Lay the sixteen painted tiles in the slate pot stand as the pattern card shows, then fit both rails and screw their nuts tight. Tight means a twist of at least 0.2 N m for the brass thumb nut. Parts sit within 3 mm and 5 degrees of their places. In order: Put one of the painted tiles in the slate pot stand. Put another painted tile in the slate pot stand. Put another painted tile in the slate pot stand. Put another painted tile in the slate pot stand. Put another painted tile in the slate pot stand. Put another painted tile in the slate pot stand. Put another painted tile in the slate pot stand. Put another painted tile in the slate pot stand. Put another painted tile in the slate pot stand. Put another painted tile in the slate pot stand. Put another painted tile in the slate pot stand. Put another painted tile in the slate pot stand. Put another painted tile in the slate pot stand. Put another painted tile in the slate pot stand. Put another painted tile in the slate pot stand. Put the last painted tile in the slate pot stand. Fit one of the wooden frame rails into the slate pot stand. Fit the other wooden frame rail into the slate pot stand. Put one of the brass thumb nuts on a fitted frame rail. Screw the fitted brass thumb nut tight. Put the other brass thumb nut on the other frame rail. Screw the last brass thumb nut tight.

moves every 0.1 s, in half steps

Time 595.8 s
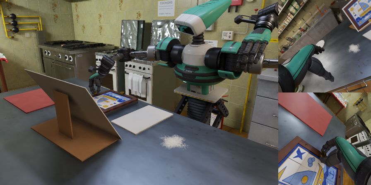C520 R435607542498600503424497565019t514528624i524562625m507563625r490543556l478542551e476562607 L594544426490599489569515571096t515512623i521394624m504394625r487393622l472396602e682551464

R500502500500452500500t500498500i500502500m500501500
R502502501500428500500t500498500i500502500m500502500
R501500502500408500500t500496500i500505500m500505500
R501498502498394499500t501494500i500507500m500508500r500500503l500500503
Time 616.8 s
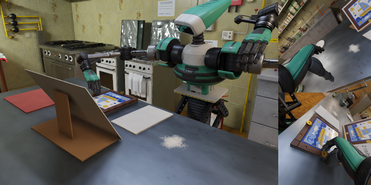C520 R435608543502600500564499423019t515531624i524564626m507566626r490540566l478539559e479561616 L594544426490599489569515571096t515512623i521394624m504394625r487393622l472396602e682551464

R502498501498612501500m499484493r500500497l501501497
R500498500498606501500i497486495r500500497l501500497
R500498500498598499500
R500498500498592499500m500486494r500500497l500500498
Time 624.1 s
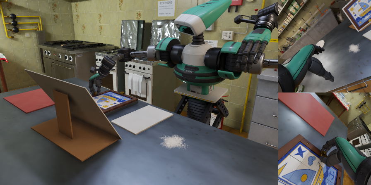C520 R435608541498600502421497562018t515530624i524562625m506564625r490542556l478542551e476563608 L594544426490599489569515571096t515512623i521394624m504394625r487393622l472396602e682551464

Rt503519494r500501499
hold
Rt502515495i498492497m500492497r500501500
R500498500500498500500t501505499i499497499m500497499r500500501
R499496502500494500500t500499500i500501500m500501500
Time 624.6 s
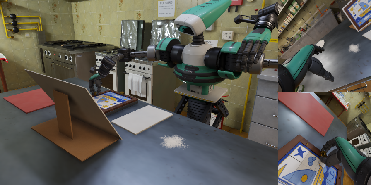C520 R435608541498600502421497561019t515529624i523563625m506564626r490543556l478542551e476563608 L594544426490599489569515571096t515512623i521394624m504394625r487393622l472396602e682551464

R501496502500486500500t500499500r500499500
R502498501500474500500t500499500i500502500m500502500
R501500502500452500500t500498500i500502500m500502500
R499500502500430500500t500494500i500507500m500506500r500499501l500499501
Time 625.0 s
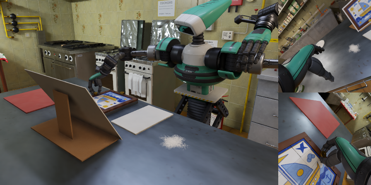C520 R435608541498600502407497537024t515527624i524565625m506567626r490542556l478542551e478562613 L594544426490599489569515571096t515512623i521394624m504394625r487393622l472396602e682551464

R501500502500410500500m500506500r500499502l501497503
R501500502498396499500m500504500r500499506l500499504
R503500503498388499500r500499505l500499503
R501500504498388499500l501499506
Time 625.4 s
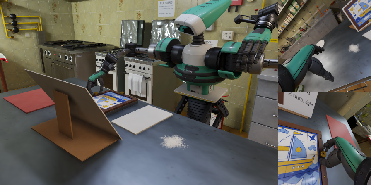C520 R436609542499600501408499461034t515523624i524571626m506572626r490541562l478540555e487557630 L594544426489599489569515571096t515512623i521394624m504394625r487393622l472396602e682551464

R501498504498398499500r500500502l501499504
R499498504498408499500r500500502l501500504
R498500501496412501500r500500502
R496500501496414499500r500500502
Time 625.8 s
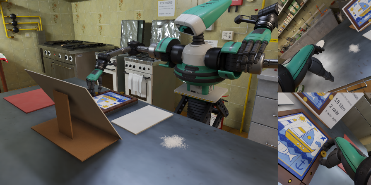C520 R436609542499600499454499411034t515522624i524571626m506572626r490540564l479539559e491555636 L594544426489599489569515571096t515512623i521394624m504394625r487393622l472396602e682551464

R498500501498412499500r500500502
R498500499498406499500
R498500501498400499500
R498500499499394498500e449520423
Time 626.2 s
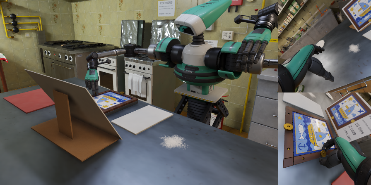C520 R435609543501600498523498403034t515522624i524571626m506572626r490540566l479539560e485558628 L594544426489599489569515571096t515512623i521394624m504394625r487393622l472396602e682551464

R498500499501390498500
R499498498500388500500
R501500498502390501500
R501500498502400499500
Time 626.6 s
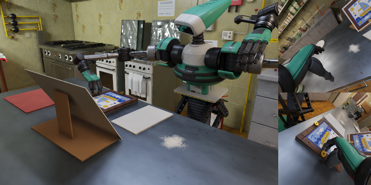C520 R435608542502600498587497450034t515522624i524571626m506572626r490540566l479539560e475562606 L594544426490599489569515571096t515512623i521394624m504394625r487393622l472396602e682551464

R500498500502418499500
R502500501502452499500
hold
R501500502504498501500
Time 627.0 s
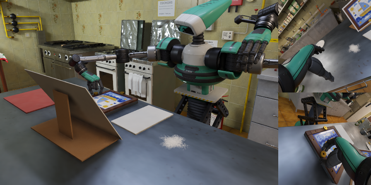C520 R435608542504600500597496477034t515522624i524571626m506572626r490540566l479539560e473562594 L594544426490599489569515571096t515512623i521394624m504394625r487393622l472396602e682551464

hold
hold
hold
R500498500500502500500t500505500i500494500m500494500
R499498502500506500500t500510500e502492509
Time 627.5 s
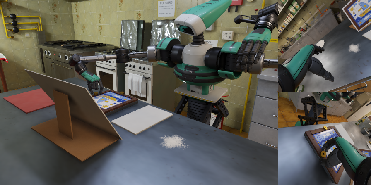C520 R435608542503600500597497476029t515525624i524568626m506569626r490540566l479539560e473562594 L594544426490599489569515571096t515512623i521394624m504394625r487393622l472396602e682551464

R499500502500516500500t500506501i500494500m500494500
R499500502500528500500t500504500i500494499m500494499
R501500502500548500500t501505498i499496499m500496498
R501500502500570500500t502521493i498490497m500489496r500500498l500500498
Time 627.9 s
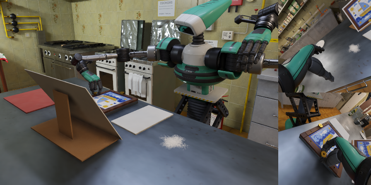C520 R435608542503600500587498451020t514529624i524563625m506565625r490540566l479539560e474562600 L594544426489599489569515571096t515512623i521394624m504394625r487393622l472396602e682551464

R501500504500592500500t504532486i497486495m499484493r500500497
R501500502500606500500t505533485i498484494m499483492l501500497
R502498501498612501500i498483494m499481492r500500497
R502498501498610501500t505530487m500482492r500500497l501500498
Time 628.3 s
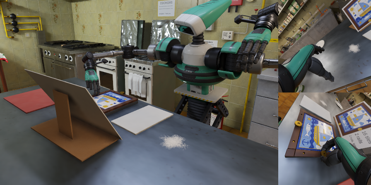C520 R436609542501600499527499404016t514533623i525563625m505565625r490540562l479539556e482560622 L594544426489599489569515571096t515512623i521394624m504394625r487393622l472396602e682551464

R502498499498604499500t504529488i497484495m500483493l500500498
R502498499498598499500t504526489i497486495m500484493r500500497l500500498
R502498499499592502500t504523491i497488496m499487495l500500498
R501498496499586502500t504520493i497490496m499488495r500501497l500501498
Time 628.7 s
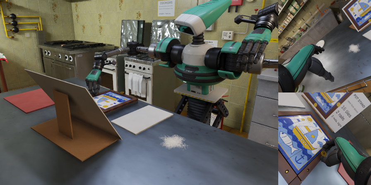C520 R436609542500600499458499409017t514532624i524562625m506565625r491540559l479540554e490555634 L594544426490599489569515571096t515512623i521394624m504394625r487393622l472396602e682551464

R501498496500584500500t504516495i498492497m500490496l500501498
R501500496500588500500t503515495l500501498
R501500496501592502500t503516495r499501499
R501498496501598502500t504518494m500489496r499501499l500501499
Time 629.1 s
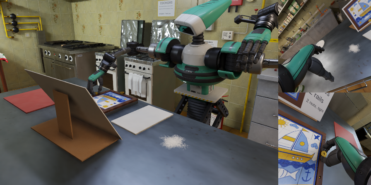C520 R436609542499600500415499447017t514531624i524562625m506565625r490541557l479541552e490555634 L594544426490599489569515571096t515512623i521394624m504394625r487393622l472396602e682551464

R499498496500606500500t505523492i498489497m499487495
R497498495500610500500m499486494r500501499l500501499e446526420
R497498497502612501500i498489496
R499498498504602501500m500487495r500501499
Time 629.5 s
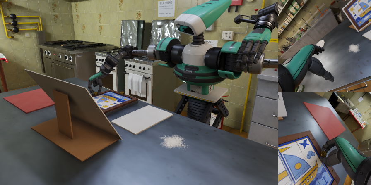C520 R435608541498600500406498533017t515531624i524562625m506564625r490542556l478542551e480561619 L594544426490599489569515571096t515512623i521394624m504394625r487393622l472396602e682551464

R498498499504588501500t504522492i498490496m500489495
R500498500502556501500
R500498500502522501500i498491497
hold
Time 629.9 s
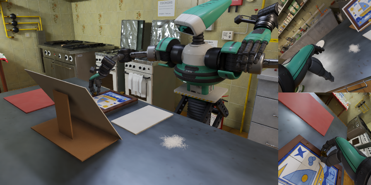C520 R435608541498600502422497562017t514531624i524562625m506564625r490543556l478542551e476564608 L594544426490599489569515571096t515512623i521394624m504394625r487393622l472396602e682551464

hold
R500498500501498498500t503519494i498492498m500490496
R499496502501494498500t501508498i499496499m500496499
R501496502500486500500t500499500i500500499m500501500
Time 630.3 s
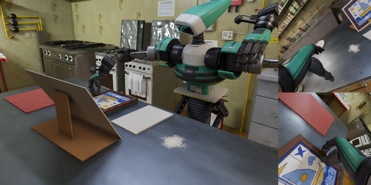C520 R435608541499600502419498559018t515530624i524563625m506564626r490543556l478542551e476564608 L594544426490599489569515571096t515512623i521394624m504394625r487393622l472396602e682551464

R501498502499474502500t500499500i500501500
R499498502500452500500t500499500i500501500m500502500
R501498502500430500500t499499500i500502500m500502500
R501500502500410500500t499496500i500504500m500504500
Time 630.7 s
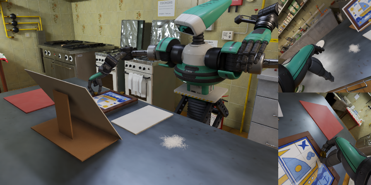C520 R435608541498600502402498522023t515528624i524565625m506567626r490543556l478542551e479562617 L594544426489599489569515571096t515512623i521394624m504394625r487393622l472396602e682551464

R501500504498398499500t499494500i500506500m500505500r500499502l500499501
R501500502498392499500t500495500r500498506l501498505
R501498502498392499500i500503500r500499504l500498504
R501498502498400501500r500499507l501498506
